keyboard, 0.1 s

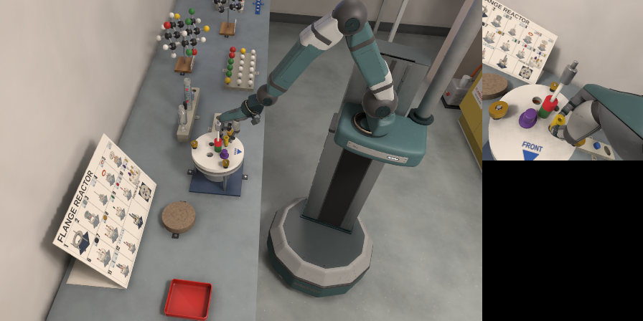R -2 988 992, -11 97 -20, -95 -4 31, 7, tips 14 31 124, 15 61 125, 7 45 63. Base. Camera 1173, 4 74 67, 100 -5 0

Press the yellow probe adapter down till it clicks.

> f2 x7
